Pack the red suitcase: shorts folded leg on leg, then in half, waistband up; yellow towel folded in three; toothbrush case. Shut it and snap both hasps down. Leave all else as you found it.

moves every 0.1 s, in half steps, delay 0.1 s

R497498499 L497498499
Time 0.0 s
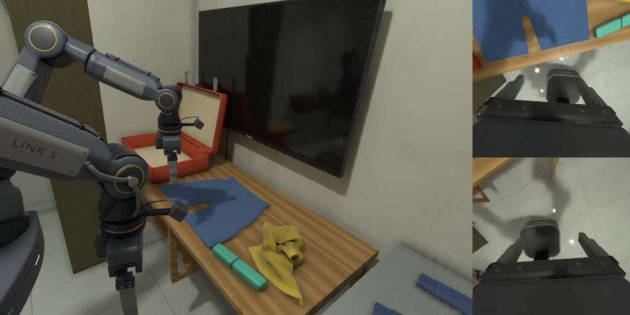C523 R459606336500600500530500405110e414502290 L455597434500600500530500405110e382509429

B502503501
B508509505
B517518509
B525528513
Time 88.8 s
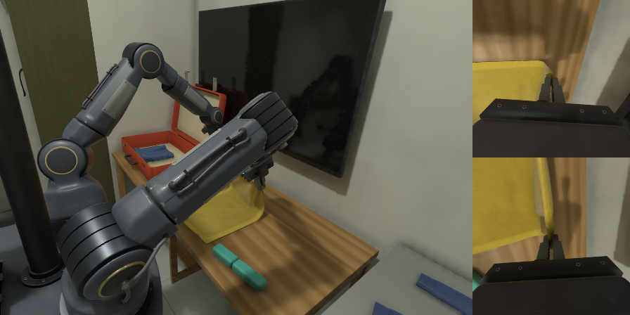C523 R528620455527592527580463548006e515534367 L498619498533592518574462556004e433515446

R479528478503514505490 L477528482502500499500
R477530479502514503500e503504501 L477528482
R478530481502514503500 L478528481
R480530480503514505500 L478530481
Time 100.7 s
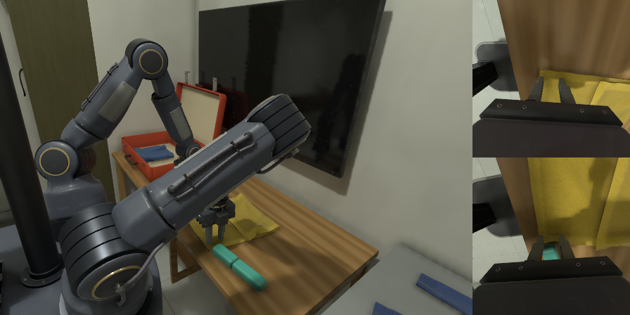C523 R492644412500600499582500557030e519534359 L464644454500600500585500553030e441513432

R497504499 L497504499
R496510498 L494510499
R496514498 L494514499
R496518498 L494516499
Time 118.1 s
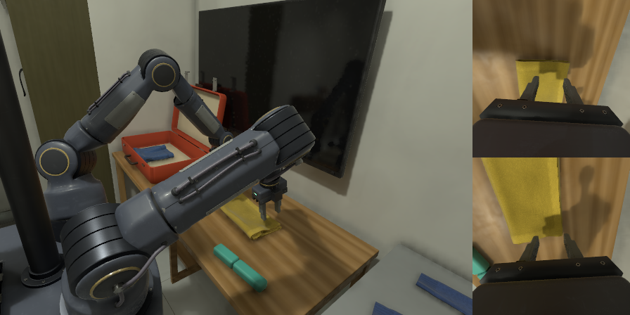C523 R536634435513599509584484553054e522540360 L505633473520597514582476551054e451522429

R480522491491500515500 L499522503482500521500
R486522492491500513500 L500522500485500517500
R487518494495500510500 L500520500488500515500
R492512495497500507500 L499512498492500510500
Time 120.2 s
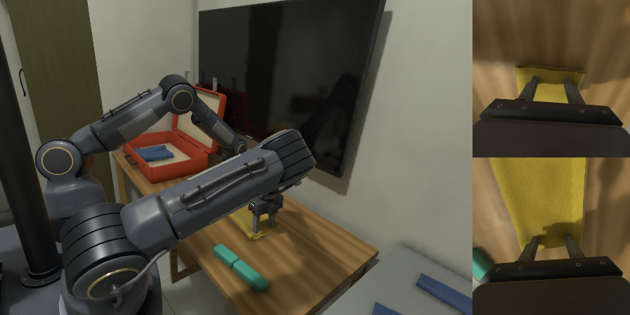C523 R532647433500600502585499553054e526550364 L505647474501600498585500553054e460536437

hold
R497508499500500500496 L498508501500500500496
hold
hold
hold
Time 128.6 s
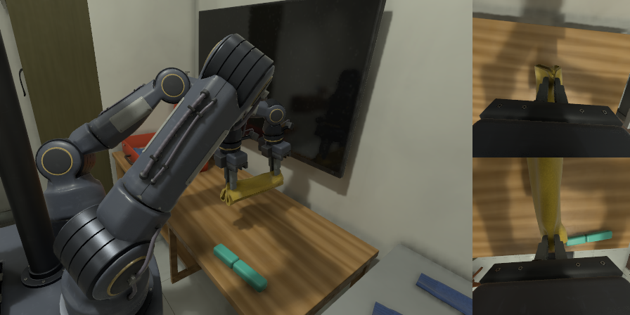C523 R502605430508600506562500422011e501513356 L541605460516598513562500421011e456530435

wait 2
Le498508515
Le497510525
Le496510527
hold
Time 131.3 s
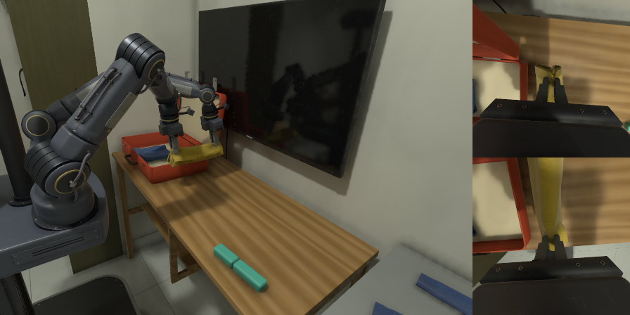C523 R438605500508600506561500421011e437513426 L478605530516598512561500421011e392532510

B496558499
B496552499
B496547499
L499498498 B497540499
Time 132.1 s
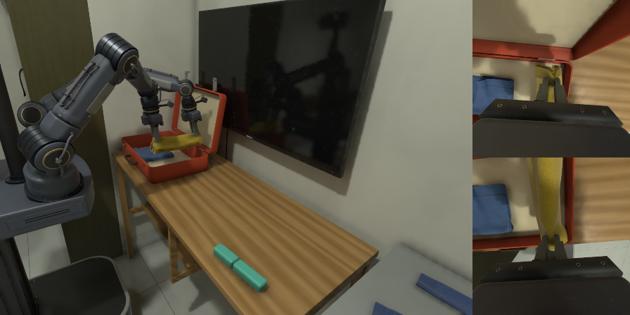C523 R415605527508600506561500421011e413513452 L454605556517598512560500420011e369532537

hold
hold
hold
hold
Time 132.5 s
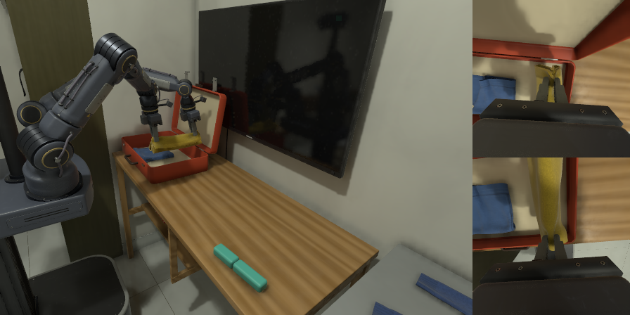C523 R415605527508600506561500421011e412513453 L454605556516598513560500420011e368532537

hold
hold
R497502499 L497502499
R496508500 L494506502
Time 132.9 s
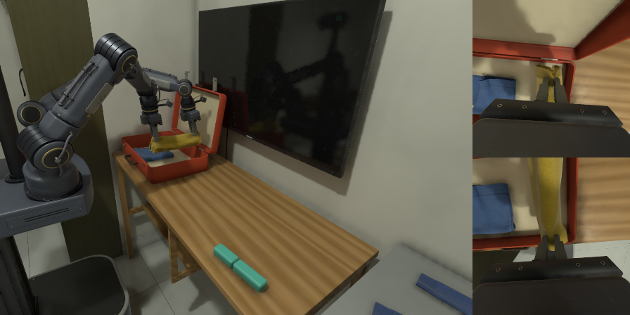C523 R415605527508600506561500421011e412513453 L454606556516598512560500420011e368531537

R492516503 L492516505
R489524505 L488524507
R485536507 L485536510500500500500
R485542507502500499500 L485540510
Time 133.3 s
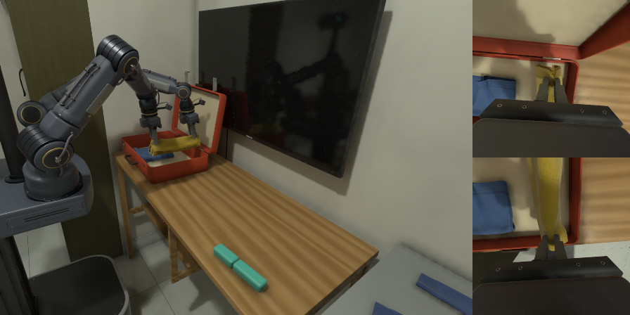C523 R413611528508600506561500421011e413514456 L452611558516598512561500421011e367532539

R488544503 L487544506
R490546499 L489546502502500499500
R492546498 L492546498
R492546495 L493546497
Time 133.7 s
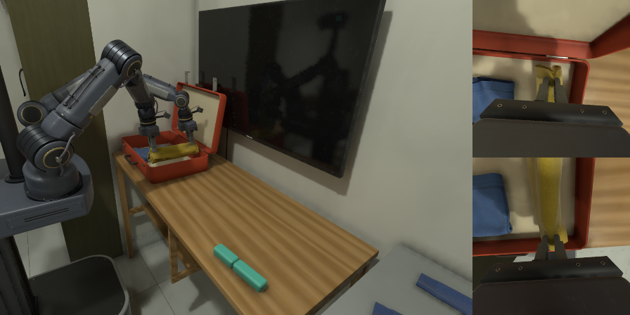C523 R411621529509599506561500421011e413518461 L450621559517598513561500421011e368533540

R491548494 L492548495
R494548494 L494546494
R495540496 L495538496
R495528496 L496530498
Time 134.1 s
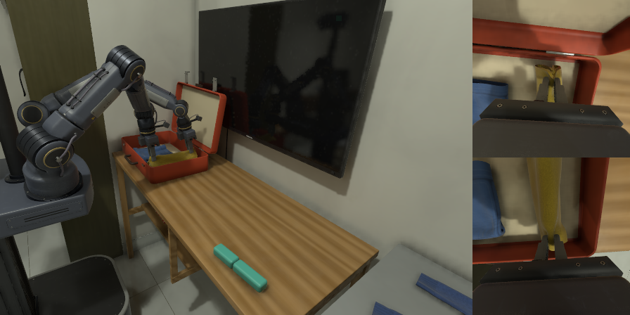C523 R410631528508599506561500421011e414521466 L449631558517598513561500421011e370537540

R495520496 L496520498
R496512498 L499512498
R504508502 L504506502
R509506506e514516503 L509506506
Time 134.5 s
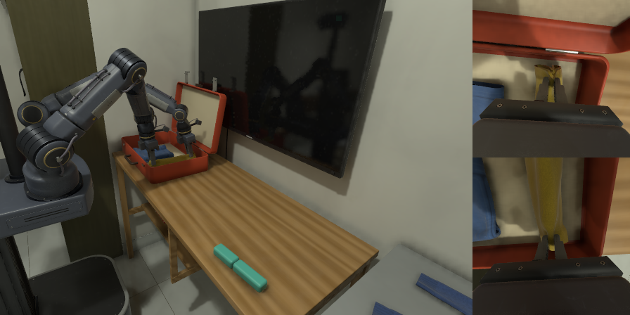C523 R410635528509599507561500421011e414523468 L449635558517598513561500421011e371539541

R513506509e515516505 L511506510
R511506507 L511506510
R500506500 L501506502
R489506493 L490506492
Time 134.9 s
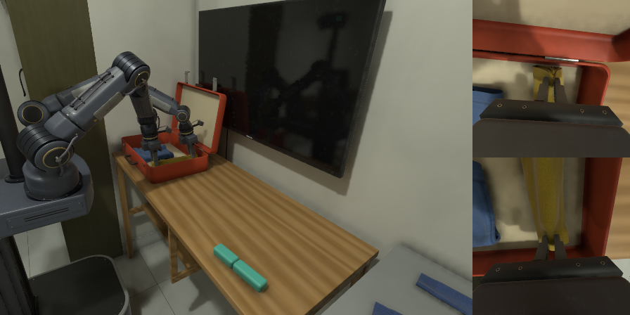C523 R412637529508599506561500421011e416525469 L451637560516598513561500421011e373542541

R484504489 L485504488
R486504490 L486504490
R495506496 L496506498
R508506505 L508506505
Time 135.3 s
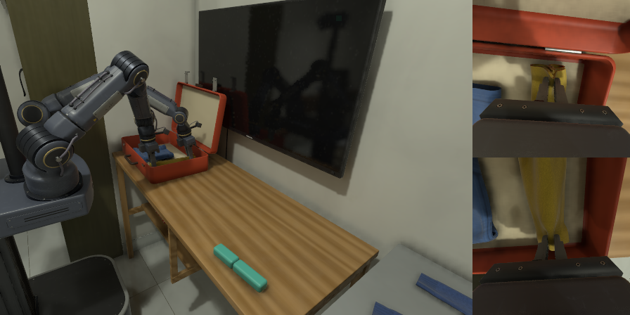C523 R410638528509599507562500421011e415524469 L449638558517598513561500421011e372540541

R514506510 L513506509
R513506509 L511504510
R500506500 L501504502
R490504492 L491504494
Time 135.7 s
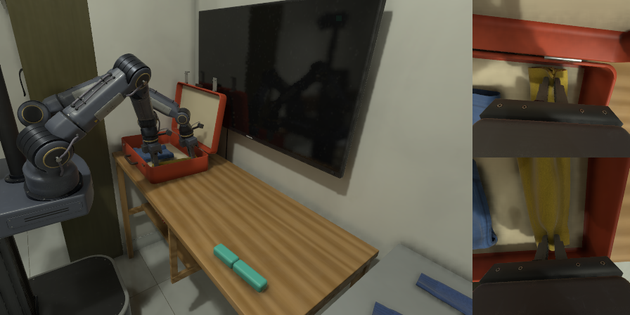C523 R412640530508599506561500421011e416526470 L451640560516598513561500421011e373543541

R490502492 L491502494
hold
R497500499
hold
R496500498 L496500498
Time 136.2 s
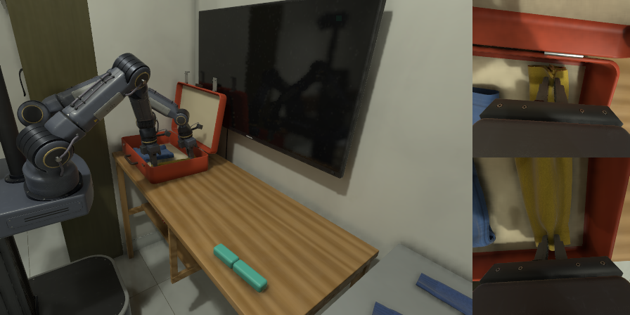C523 R411640529509599506561500421011e416526471 L450640559517598513561500421011e373542541

R492504495 L494504494
R490508492 L491508494
R491512494 L492510495
R495514496 L496512498
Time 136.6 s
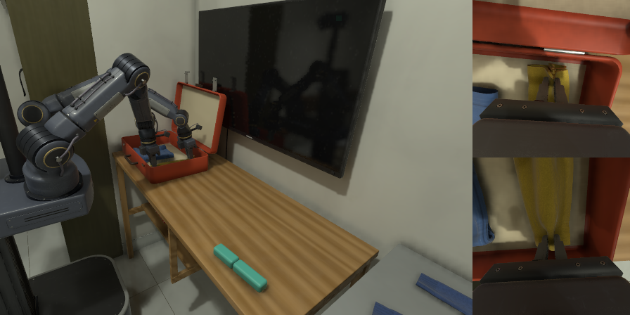C523 R410641528509599507561500421011e415526471 L449641558517598513561500421011e373542541

R497514499 L500514500
R500516500 L502514503
R502518499 L502514503
R502520496 L502516503
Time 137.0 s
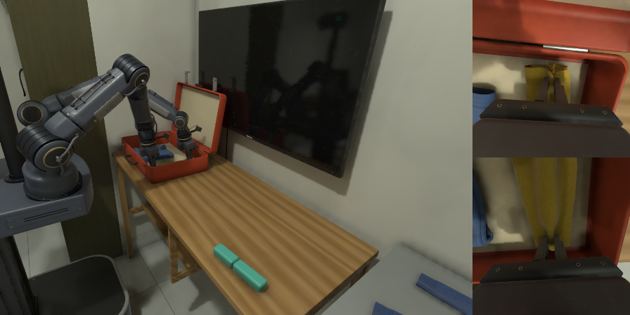C523 R410643529509599507561500421011e415527473 L449643558516598513561500421011e374544541

hold
R502518496 L500514504
hold
L500514504
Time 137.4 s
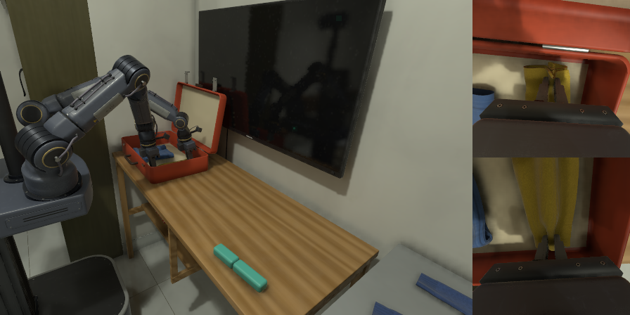C523 R410644529508599507561501421011e415528473 L449644558516598512561500421011e374544541

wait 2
R502512496 L500510504
R502508496498500501510 L500506504500498500510
R502508496 L502504503500500500503
R502506496 L502504503502500499510
hold
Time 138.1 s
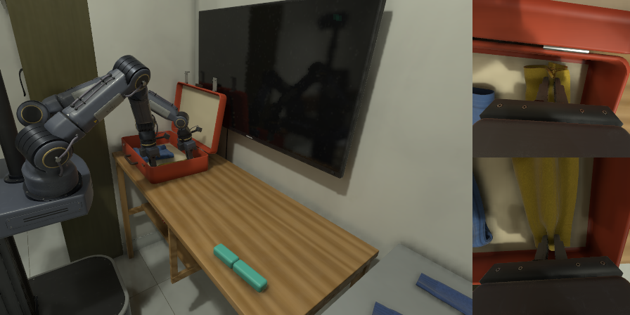C523 R410643529508599507562501421021e416528472 L449643558516598512561500421019e374544541

R501504497499500498506 L500502500502500499507
hold
R501506497500500500508 L497502499502500499507
L497502499
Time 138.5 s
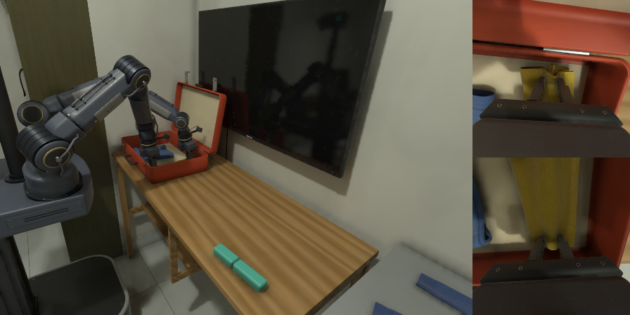C523 R410644529508599507562500421034e416528472 L449644558516598513561500421034e374544541

R501504497500500500507 L499502498500500500508
hold
R502502499500500500506 L497502499500500500506
hold
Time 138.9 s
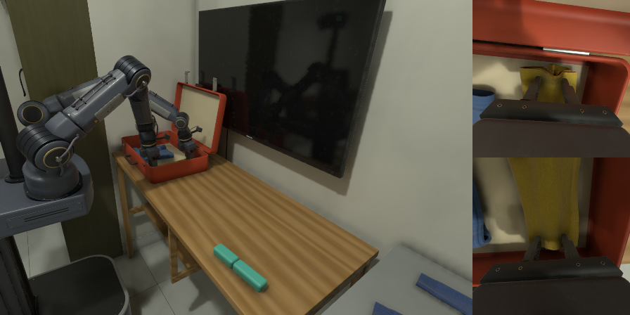C523 R410644528508599507562500421047e416528472 L449644558516598513562500421048e374544541

R500502500500500500506 L497500499500500500506
hold
hold
hold
R501500497
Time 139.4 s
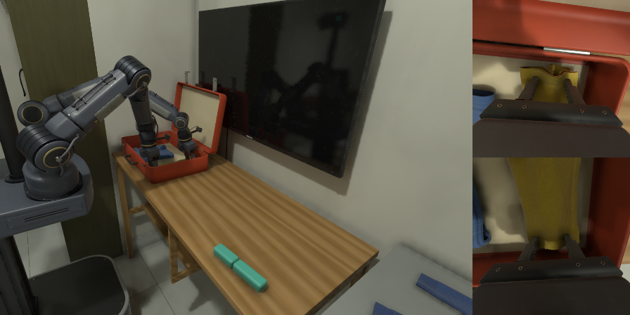C523 R410644528508599507562500421053e416528473 L449644558516598513562500421054e374544541

L499498498
R500498500 L499496498
R500490500 L499488498
R500478500 L499480498
R499462498 L499462498
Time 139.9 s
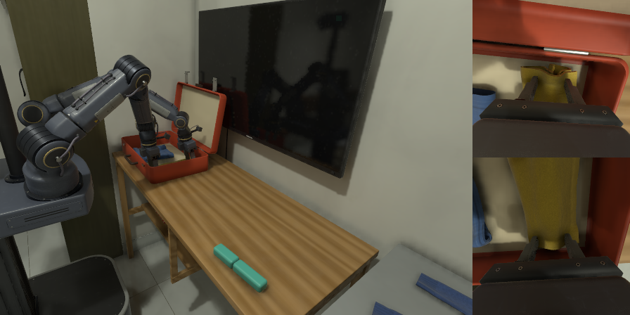C523 R410642528508599507562500421054e416527471 L449642558516598513562500421054e373543541

R499446498 L499446498
R499440498 L499436498
R499444498e499480472 L499442498
R500456500e500486478 L500454500
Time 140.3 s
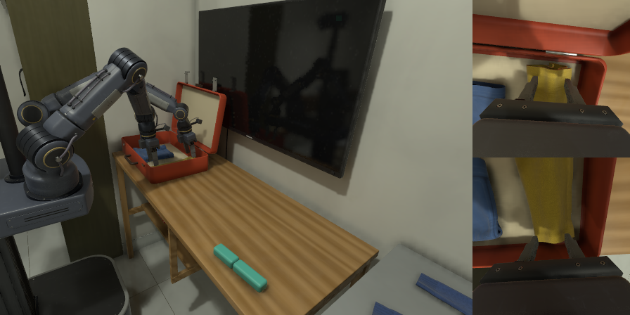C523 R410630528508599507562501421054e415521465 L449630558516598513561500421054e370537540

R500470500e500492488 L498472501
Re500498496 L497488499
R499496498
L499498498
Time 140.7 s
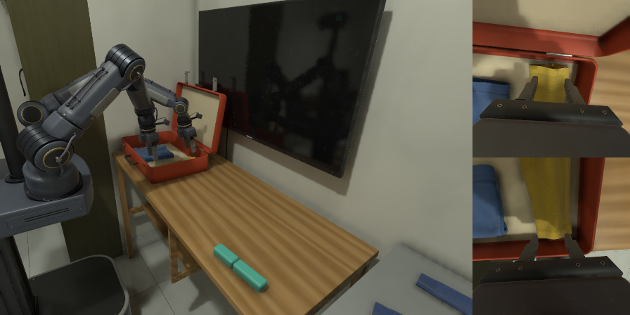C523 R410626528508599507562500421054e414520463 L449626558516598513562500421054e369535540

hold
R497498499 L497498499
R501490497 L496496500
R504478495 L496490500501500497500
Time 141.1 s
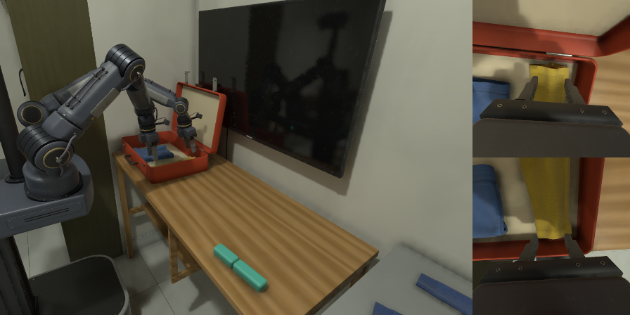C523 R410626528508599507562500421054e414519463 L449626558516598513562500421054e369535540

R510460489 L493482500502500496500
R514446481499502498500 L490474499504500495503
R525448468499506498500 L487462499506500494500
R534462457500510500500 L483456499506500494505
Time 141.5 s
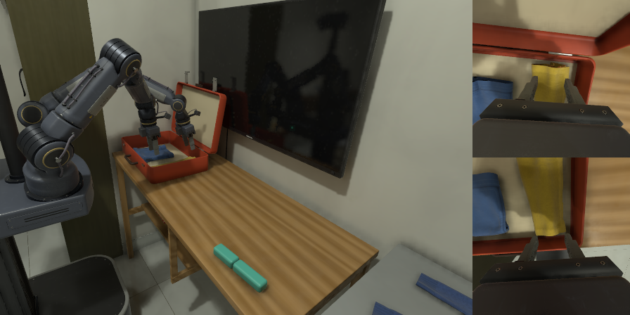C523 R414616524509599506560500420054e413514455 L447621559520597516562500421054e366529539

R543478444500516500500 L482452502505500492500
R548490434502522499503 L482454505505500492506
R553496426502524499500e506486442 L484456505507500493500
R557496419499526498500e505488437 L485454507507500493500
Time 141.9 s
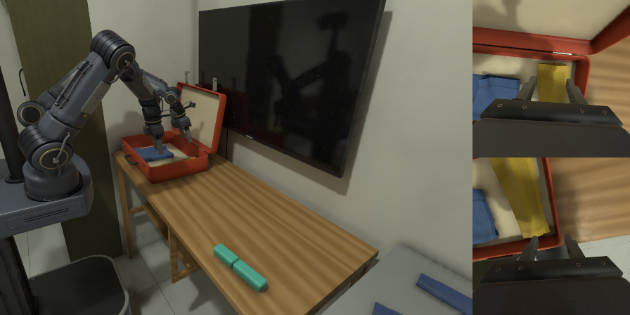C523 R425613511510599506548501412054e414510443 L444611560525595520562500421061e359521537

R560496415499524498500 L486456509505500492500
R564498410499524498503 L487456513506500491504
R561498414502524499500 L487458513506500491500
R560498415500526500500 L488458515506500491500
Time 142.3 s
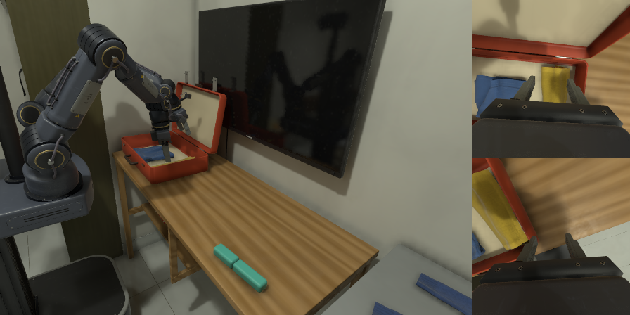C523 R438613492511599504531500405057e412508429 L441602562531592524561500421065e353515536

R561498416499526498500 L489456516508500490500
R559500418499524498500 L489456516508500490504e472480504
R553500419499522498500 L487458517506500491500
R555500418499524498500 L486460519506500491500
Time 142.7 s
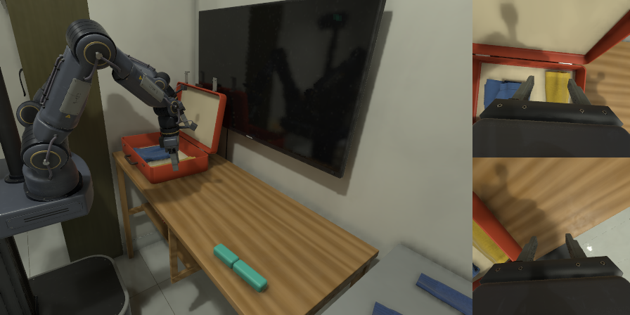C523 R451613474512599502513500401057e411506421 L439593566537588529561500421069e346510537

R558500416499524498500 L486458519508500490500
R556502417500522500503 L486458519508500490505
R557504414500522500500 L485458521508500490500
R555504415499524498500 L485460521507500493500
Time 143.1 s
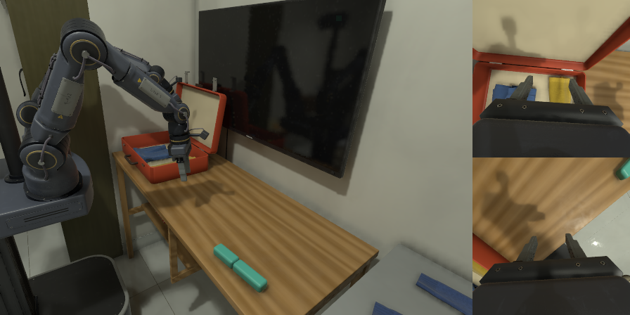C523 R464614456512599500495500400057e410507415 L437584570543584534561500421074e339506536

R555504415499524498500 L486460523506500491500
R554506416499524498500e515516479 L483460522508500490505
R555508415499524498500 L480460525508500490500
R554508416499522498500 L482458523508500490500
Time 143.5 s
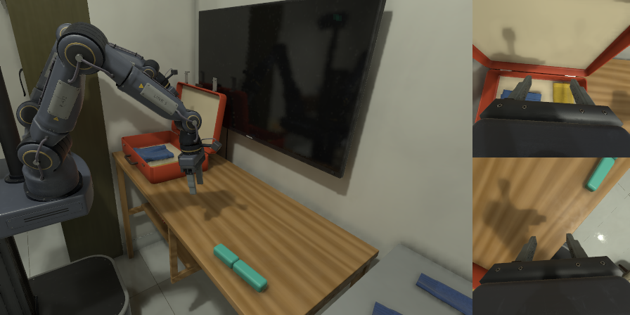C523 R476615437512599497477500403060e413510411 L434575575549578538561500421079e332503535

R555510418499522498500 L482460528508500490500
R555510418502524499500 L481460526508500490504
R552512422502524499500 L481462526506500491500
R551512420499524498500 L480460529506500491503
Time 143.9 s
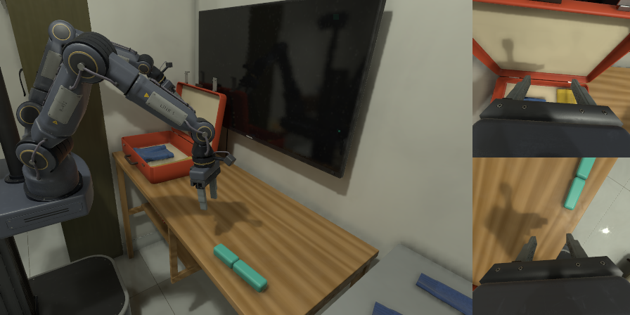C523 R488618419512599495460500408060e419515408 L430567581554573542561500421083e326501535

R550514426499522498500 L480462529508500490500
R549514431499522498500 L479462527508500490500
R546516431499524498500 L479462530508498490500
R545518433499524498500 L478462533508498490504
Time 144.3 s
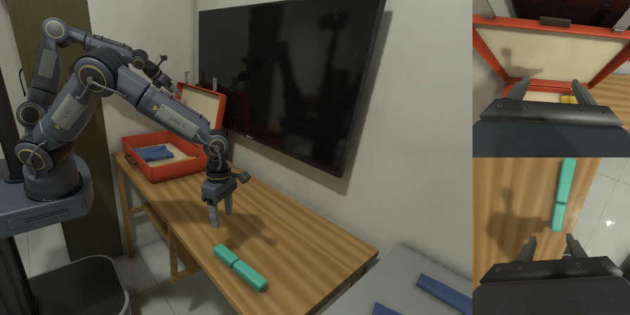C523 R500622403511599493445500417060e426522405 L426559587559566547562501421086e320500535

R544528439499522498500 L479464530506500491500
R541538445499522498500 L477464531506500491500
R532546454500520500500 L479468527506500491500
R524544466500514500500 L483476522505500492500
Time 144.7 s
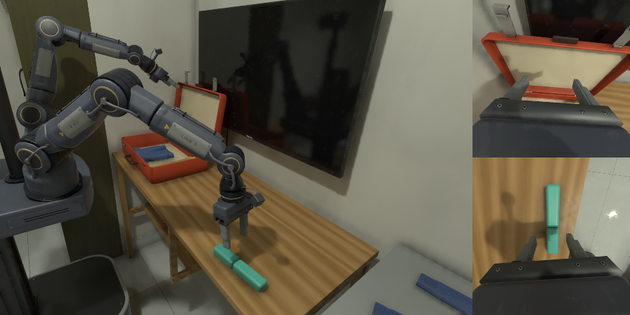C523 R509630392510599491432500427060e434534403 L422551593563560550562500421090e314499535

R515532479499510498500 L488484515
R507520489499506498500 L492490510501500497500
R501508494
L496498500502500499500
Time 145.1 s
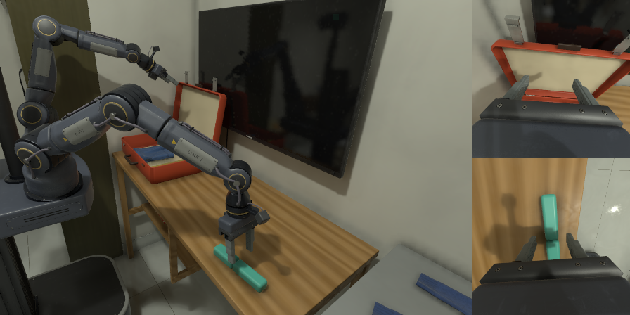C523 R511635388510599490429500430060e437540403 L421549596565558550562500421090e312499536

hold
hold
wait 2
R497496502 L497500502
L495500503
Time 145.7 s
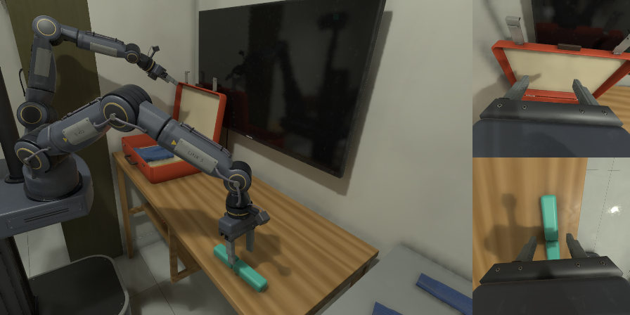C523 R511635388510599490429500430060e437539403 L421549596565557551561500421090e312499536

hold
hold
hold
L495506496498500501500
R498496501 L492516491495500503495
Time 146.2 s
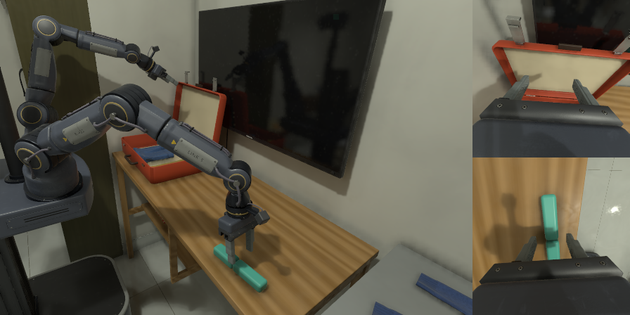C523 R511635388510599490429500430060e437539403 L421550596565557551562500421090e312499536

L492532484490500506500
L489550476488500510487
L486572466482500513500
L483584459480498517492
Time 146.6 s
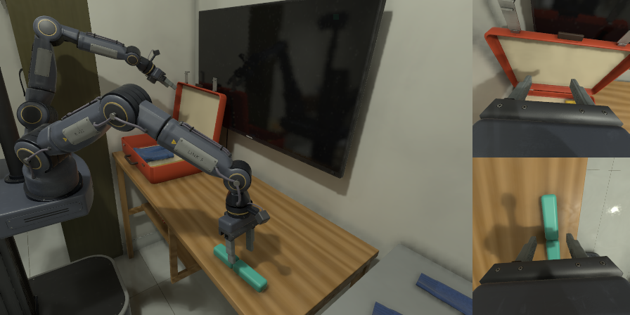C523 R511635388510599490429500430060e437539403 L419558592561565546562498421077e314499536

L483590454477498519500
L484590453476500518491
L486590455476500518500
L487588454478498518493
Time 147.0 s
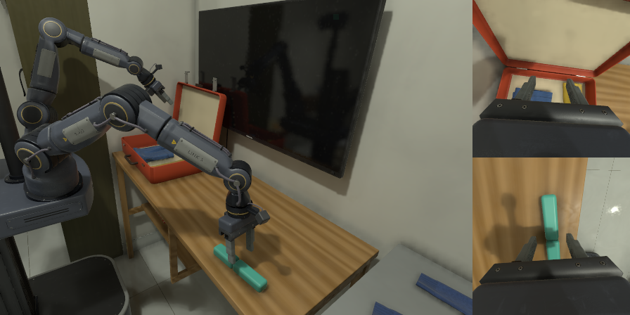C523 R511635388510599490429500430060e437539403 L416578582551579534563493423060e319501539

L489586453479500516500
L488586451479500516495
L489586450478500514500
L494586449480502513495
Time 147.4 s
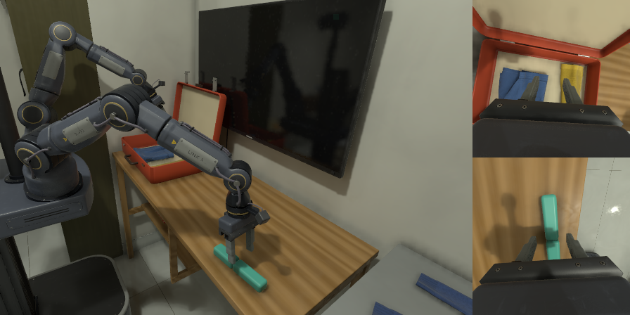C523 R511635388510599490429500430060e437539403 L414598571540589521565489424048e328504542

L495582451483502511500
L496584448482502509495
L496582448482502509500
L497578450482502509497
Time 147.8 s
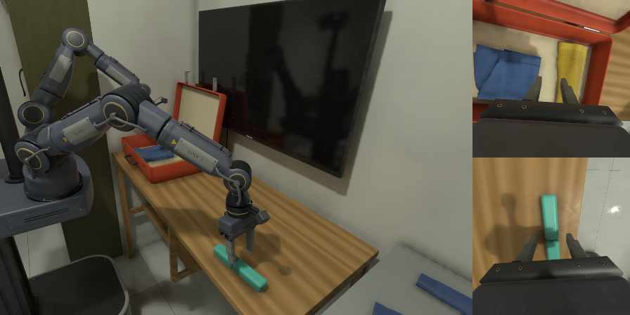C523 R511635388510599490429500430060e437539403 L414616560533594507565484426038e337510545

L498566456485502510500
L499554465488502507500
L499534477492502503500
L499518487494500502500
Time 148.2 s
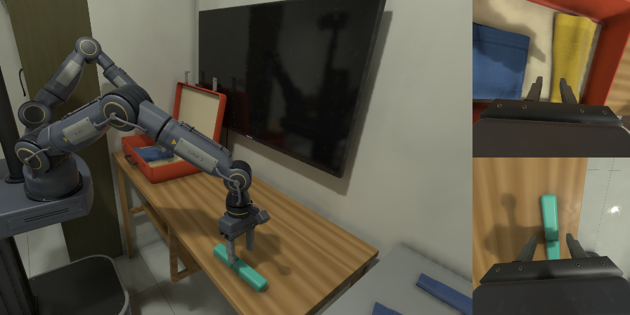C523 R511635388510599490429500430060e437539403 L414630551526596497565480426035e345516548

L498508494
hold
hold
hold
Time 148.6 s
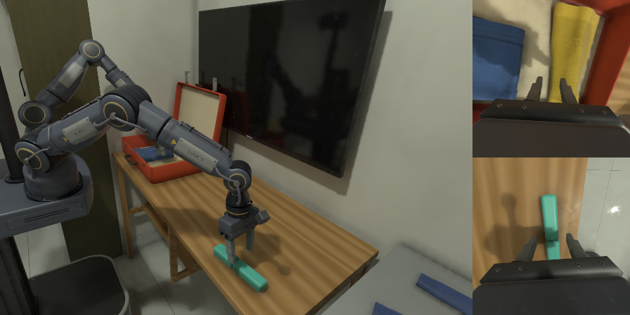C523 R511635388510599490429500430060e437539403 L414632550526596495565479427035e346517549

hold
L498504501
L500510500
L503518498
L505526497
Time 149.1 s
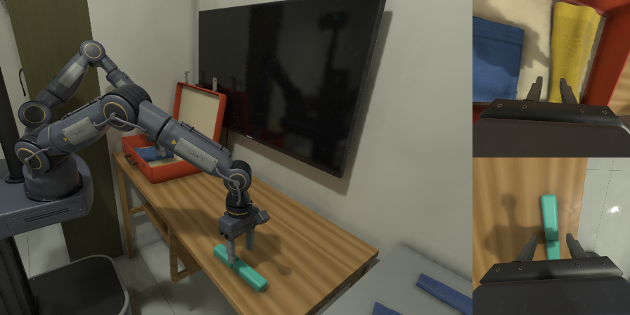C523 R511635388510599490429500430060e437539403 L415634550526596496565479427035e347519549

L508532497
L509534499
L508534497
L505530497
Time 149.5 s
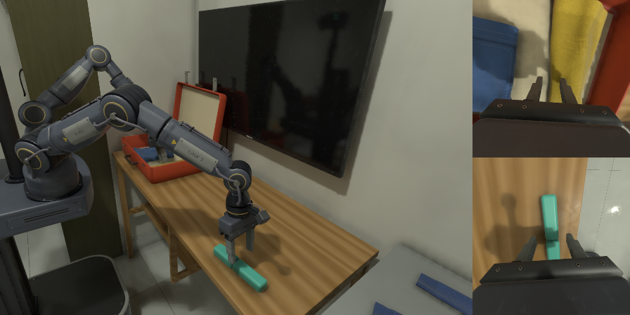C523 R511635388510599490429500430060e437539403 L417641549526596495565479427035e353523550

L505520497
L502512499
L500506500
hold
